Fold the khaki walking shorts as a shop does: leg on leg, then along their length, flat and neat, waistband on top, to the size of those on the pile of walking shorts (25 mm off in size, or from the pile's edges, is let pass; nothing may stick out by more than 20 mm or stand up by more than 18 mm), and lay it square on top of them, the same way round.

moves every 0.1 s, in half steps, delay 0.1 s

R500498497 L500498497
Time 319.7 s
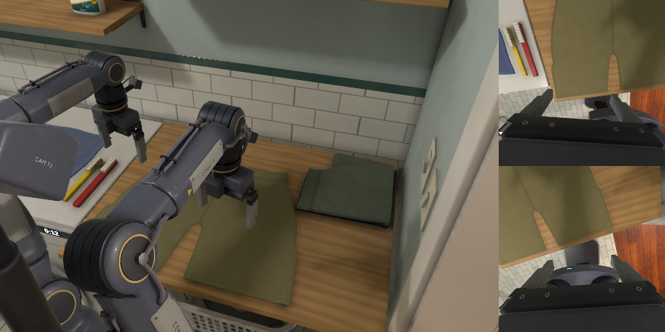C540 R487662407500600500586500448110e456606335 L420663461500600500586500448110e378606395

hold
R504494495503500500500
R506488492506500499500
R509478489508500499500
R510472487510500497500
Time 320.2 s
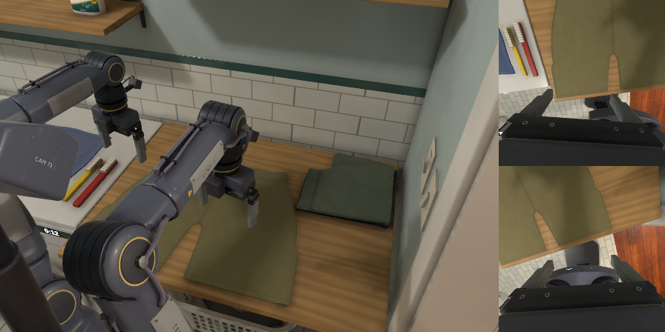C540 R487661407501600502586501448110e456606334 L420663461500600500586500448110e378606395

R515466484512500497500
R519460479518502497500
R524454476520502498500
R527454473520502498500
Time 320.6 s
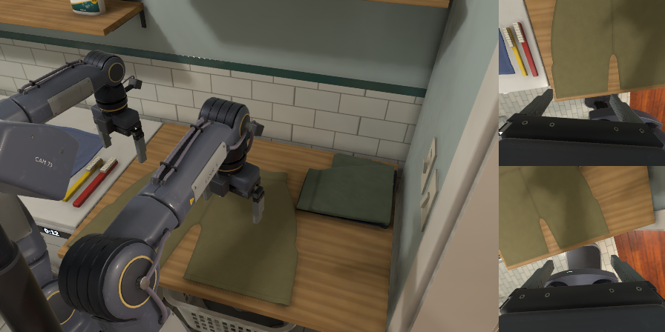C540 R491653404503599513585505448110e458604326 L420663461500600500586500448110e378606395

R532454472521502499500
R538456469522502502500
R545458466523500503500
R548466469522500505500e546496439
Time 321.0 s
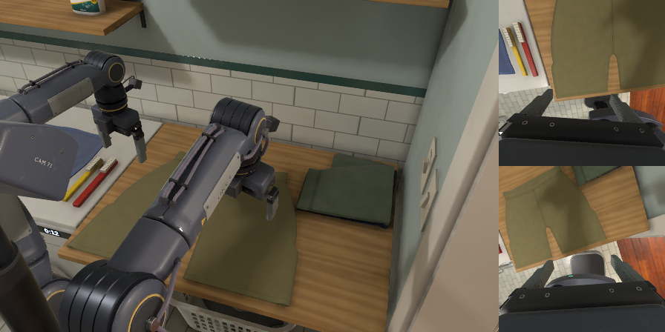C540 R498644398502596527585513448110e463603314 L420663461500600500586500448110e378606395

R552476470521502506500e557498441
R554490474517502508500e565500447
R557502479513500510500e572502455
R557516486511500512500e576504466
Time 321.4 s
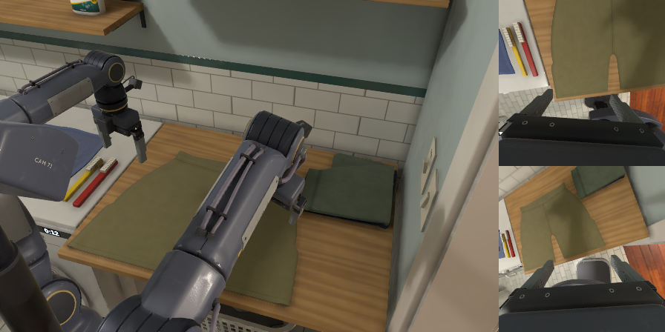C540 R508640393498591541583524450110e474602302 L420663461500600500586500448110e378606395

R553530494508500512500e578506475
R550544501504498511500e581508488
R544556509498496512500e581508501
R536570516495494509500e578508514
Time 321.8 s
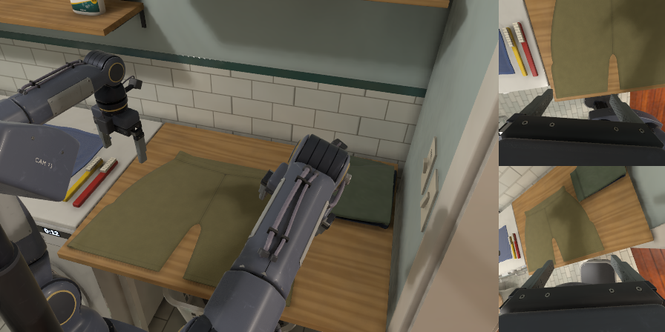C540 R520647393489589545582533453110e490603296 L420663461500600500586500448110e378606395

R527580521491494508500e573508524
R517586524488492506500
R510588523486492502500
R503592522484490500500e546508552
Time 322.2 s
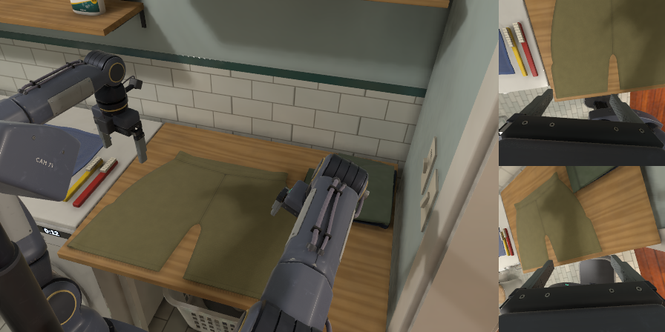C540 R525664398482591537582535455110e505605302 L420663461500600500586500448110e378606395

R495594519484490498500e535506559
R488594518481488495500e526502567 L500498497
R487590513481488492500e518502568
R488578508482488491500e506502563
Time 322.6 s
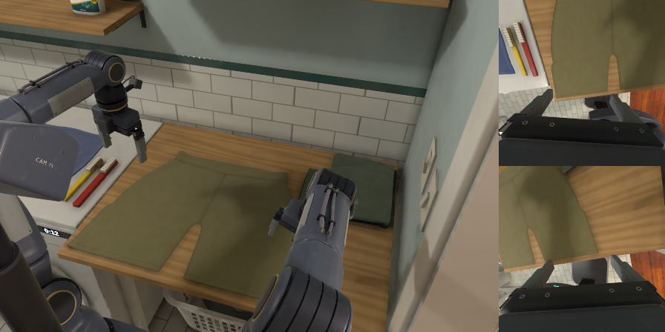C540 R524684402482595524586528457110e514606313 L420662461500600500586500448110e378606395

R488576503483488489500e499502563
R489564501484488488500e492502558
R491556498486488486500e489502553
R494548498487490487500e485502547
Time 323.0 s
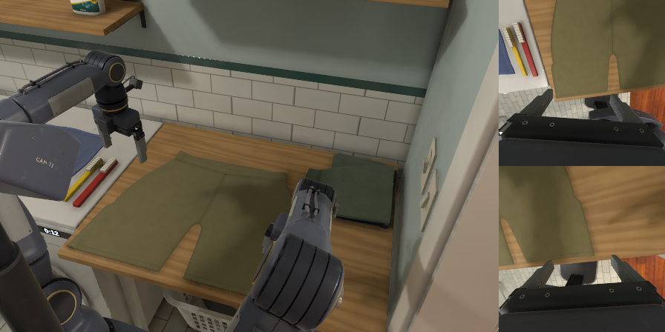C540 R522697403487598513591517461110e514607326 L420662461500600500586500448110e378606395

R495542496490490487500e484500543
R497534495492492488500e481500536
R498526493493492489500e484500530
R499518494493494492500e486502524
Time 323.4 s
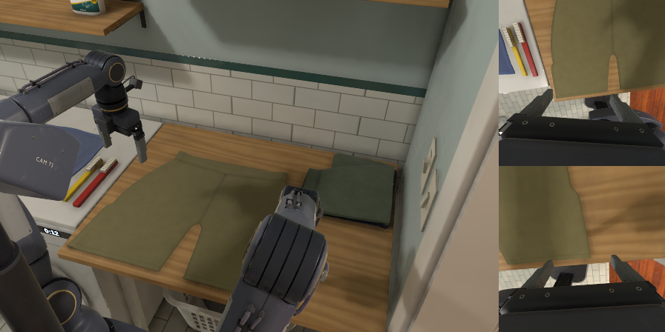C540 R521707403496600503594505467110e510607335 L420663461500600500586500448110e378606395

R500512497495496493500e491502518
R500508497e493502512
hold
hold
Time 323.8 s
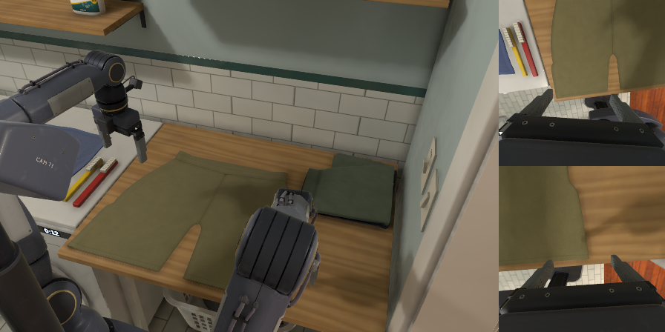C540 R521710402500600500595500470110e508607338 L420663461500600500586500448110e378606395

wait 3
R500498497
hold
R500498497
R500498497
hold
hold
L512502502
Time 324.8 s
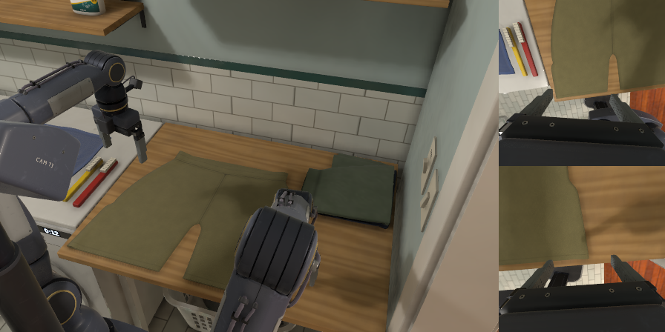C540 R521709402500600500595500470110e508607338 L420663461500600500586500448110e378606395

R500500497500500500494 L525506507504498498495
R501502498 L540508514
R500504497500500500490 L547510515507496498492
R498504499 L553512517507496498500
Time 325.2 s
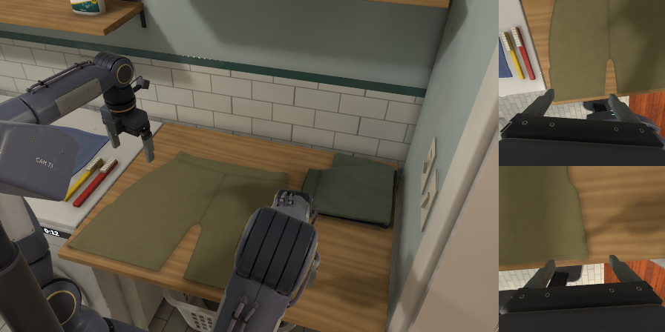C540 R521710402500600500595500470104e508607338 L425664463501600501586500449105e380606397

R500504497500498500496 L555514518507496498496
R500504497 L562514521507496495500
R500504497500500500495 L568516524507494495496
R498504499 L571516523508494496500
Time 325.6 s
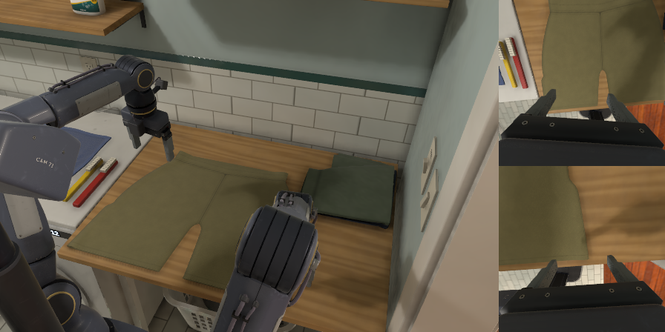C540 R521711402500600500596500471091e508607339 L438667468503600506588500452094e386608403

R498504499500500500494 L577518525510496497496
R500506497 L578518527508496496500
R500506497501500498495 L580520528509494495495
R501506498 L582520529509494495500
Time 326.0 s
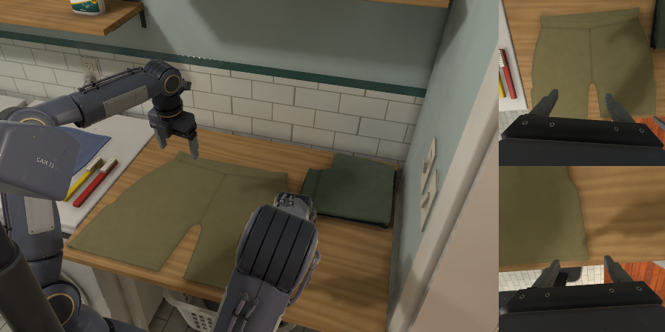C540 R521712402500600500596500470080e508607340 L454671474505599512590501456085e395610410

R498504499500500500494 L583520530511494496495
R500504497 L586520530509494495500
R498504499500500500495 L584520529509494495496
R498506499 L582520529511494496500
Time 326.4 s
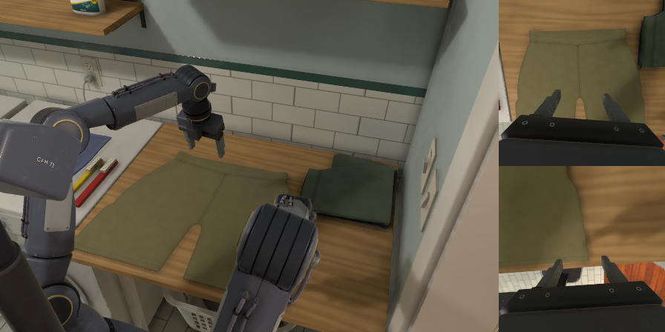C540 R521713402500600500595500470069e508607340 L471676480507598518592501460076e407615416

R498506499500500500495 L584520529511494496496
R501506498 L580518528509494495500
R500504497500500500496 L578518527509494495496
R498504499 L573518527508496496500
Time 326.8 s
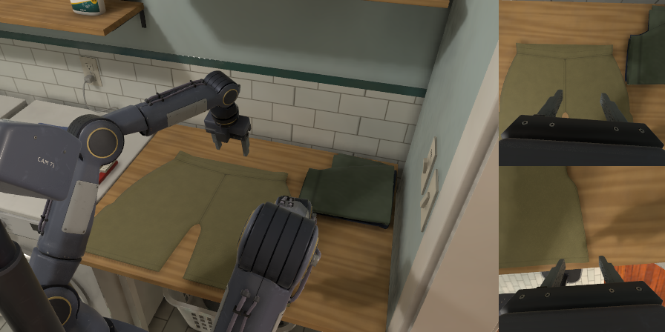C540 R521715402500600500595500470064e508608341 L487679486508597524593501463072e422622421

R498504499500500500496 L573518524508496496497
R498504499 L568516524508496496500
R498504499500500500496 L564514523508496496497
L556512519508496496500
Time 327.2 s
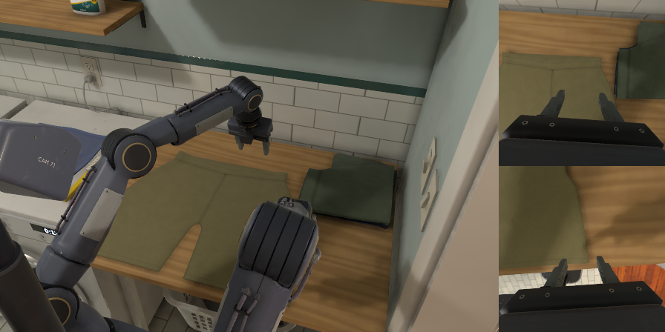C540 R521716402500600500595500470056e508608342 L502683491510595530594501467065e436633424

R498502499 L552512518508496496500
R498502499 L543510516505496497500
L530508511504498498500
R500502497 L515506504
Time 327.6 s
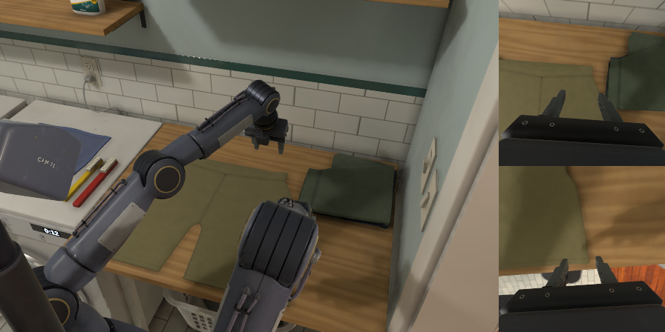C540 R521717402500600500595500470052e508608342 L513686496511593534595500469062e449648425

R500500497501500498497 L503498500503500500497
R498498499501500498497 L497498498501500498497
hold
hold
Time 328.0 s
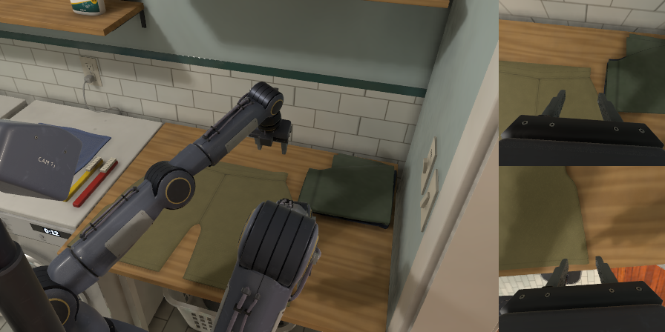C540 R521717402501600500595500470052e508608342 L515687496511593536595500470059e454656424

hold
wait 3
R497500498
hold
hold
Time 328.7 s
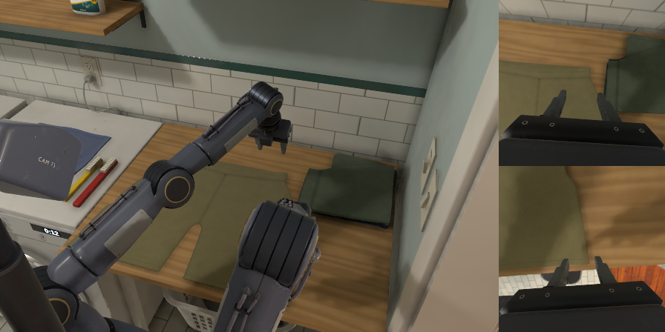C540 R521717402500600500595500470049e508608342 L515687496511593535595500470059e453656425

L497500498
R497500500 L501506498503500500500
L501516498506498499497
R498502499 L502526497508500496500
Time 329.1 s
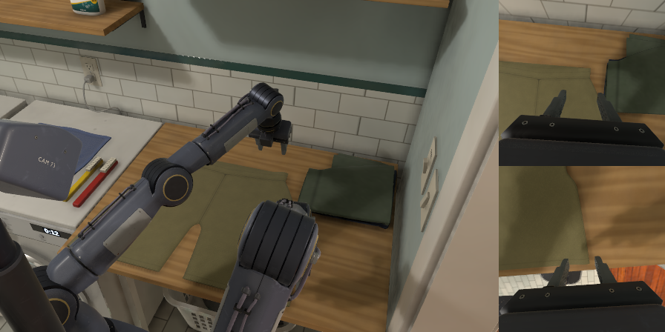C540 R521717402500600500595500470049e508608343 L516688497511592537595500470059e453654425

R498504499 L502530494508500496500
R498506499 L505534497508500496500
R498506499 L508538499510500497500
R498506499 L509540502510500497495
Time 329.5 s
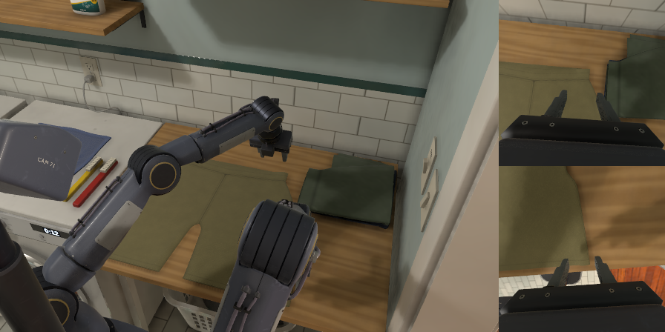C540 R521718402501600500595500470049e508608343 L517693496513590541595500470056e447644423

R498506499500500500497 L507540501508500496493
R497508500 L509542502505500497500
R497508500 L510542503505500497500
R498508499 L510542503504500498500
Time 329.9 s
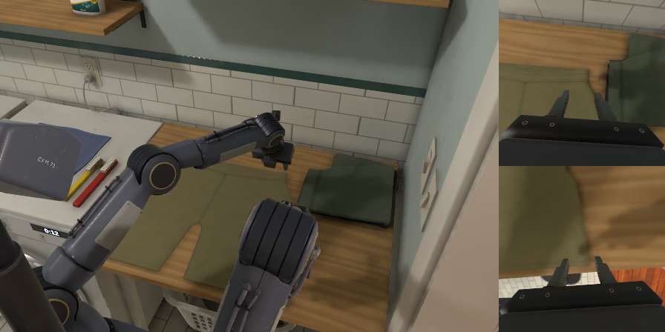C540 R521720402500600500595500470049e509609344 L519702497515587546595500470049e447644423

R498506499 L510542503506500499500
R498506499 L511540506
R498506499 L511538506504500498497
R498506499 L509536507
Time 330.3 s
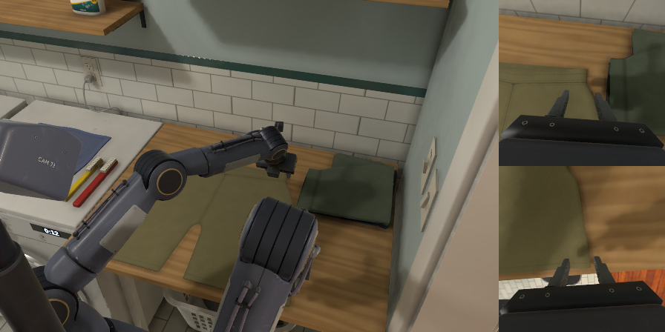C540 R521722402500600500595500470046e509609346 L522712498515586549595500470049e450648423

R498506499500500500497 L509534507
R497506500 L509530507503500500500
R497504500 L508526506
R498502499 L506520505
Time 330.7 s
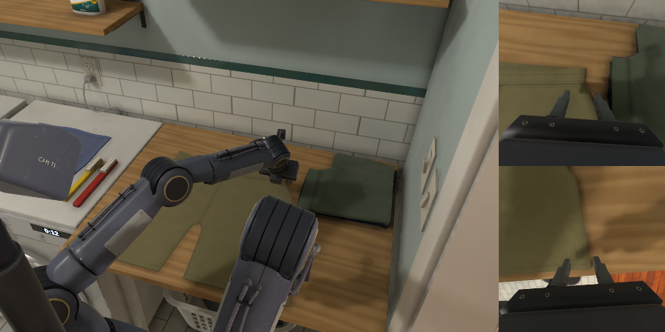C540 R520723402500600500595500470043e509610347 L524719500516585551596500470046e453654424

R498502499 L503518505
R498502499
hold
L498496499
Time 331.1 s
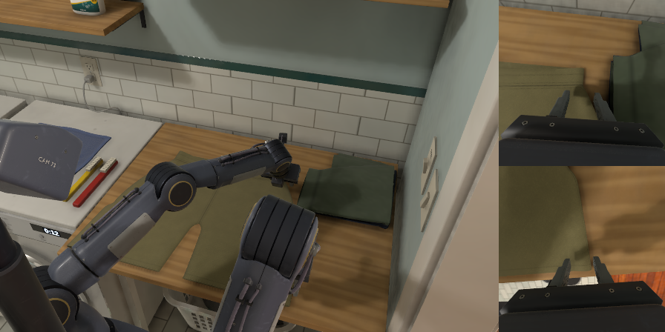C540 R520724402500600500595500470043e509610347 L525723501516585551596500470046e454658425

hold
L498500499
R498500499 L498502499
R498504499 L498504499
R498506499 L498506499
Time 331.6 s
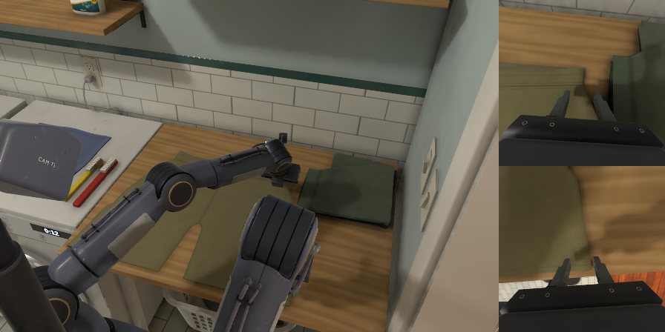C540 R520724402500600500595500470043e509610347 L525723501516585551596500470046e454658425

R498508499 L497508498
R497508498 L497510498
R497510498 L498510499
R498510499 L498510499
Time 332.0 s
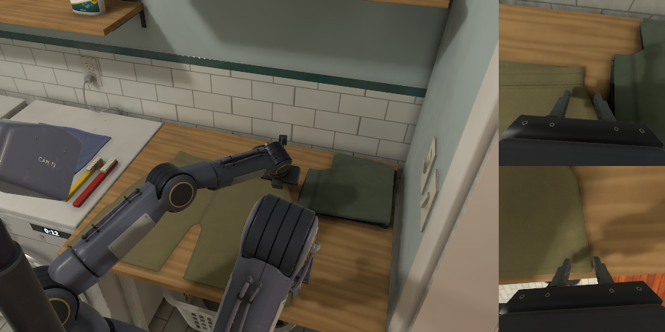C540 R520726402500600500595500470043e509611348 L525725501516585551596500470046e454659425

R498510499 L498510499
R498508499 L498508499
R498508499 L498508499
R498506499 L498506499
